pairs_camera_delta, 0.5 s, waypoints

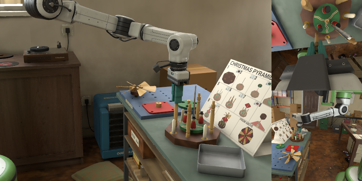R 165 35 1305, -1 95 30, 33 29 -90, 14. Base. Camera 571, 1 -95 -30

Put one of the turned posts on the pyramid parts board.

position x=+2 y=-81 z=+26 rotation rx=+0.1 ry=-5.8 rz=-2.0 grip=-14 | base forward=+0 left=+0 turn_left=+0.0
